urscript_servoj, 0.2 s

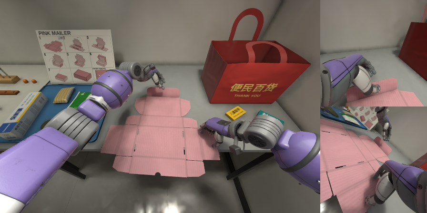R joints 39 61 -32 123 45 -53 20, 428 -204 777, -2 4 -100, 88 47 0, 39, tips 15 9 124, 15 82 125, 6 44 74, -10 40 66. L joints 84 9 -41 52 52 -47 30, 709 -14 842, -2 -59 -81, -100 3 0, 34, tips 15 -23 124, 21 -71 125, 4 -71 125, -12 -72 122. Torso joints 388. Base. Head 0 49. Camera 177 0 1265, 66 0 -75, 0 -100 0
servoj([0.6740, 1.0669, -0.5659, 2.1486, 0.7912, -0.9213, 0.3453]) # right
rq_move(151) # right
set_thumb([0.015, 0.009, 0.124]) # right
set_index([0.015, 0.082, 0.125]) # right
set_middle([0.006, 0.044, 0.074]) # right
set_ring([-0.010, 0.040, 0.066]) # right
servoj([1.4663, 0.1535, -0.7149, 0.9126, 0.9158, -0.8262, 0.5247]) # left
rq_move(166) # left
set_thumb([0.015, -0.023, 0.124]) # left
set_index([0.021, -0.071, 0.125]) # left
set_middle([0.004, -0.071, 0.125]) # left
set_ring([-0.012, -0.072, 0.122]) # left
set_torso([0.388])
set_base([0.000, 0.000, 0.0000])
set_head([-0.0010, 0.8491])

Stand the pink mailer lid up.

servoj([0.6722, 1.0567, -0.5767, 2.1291, 0.7873, -0.9189, 0.3353]) # right
rq_move(147) # right
set_index([0.014, 0.086, 0.125]) # right
set_ring([-0.011, 0.040, 0.066]) # right
servoj([1.4520, 0.0954, -0.7234, 0.8258, 0.8954, -0.7534, 0.5070]) # left
set_thumb([0.015, -0.022, 0.124]) # left
set_middle([0.004, -0.072, 0.126]) # left
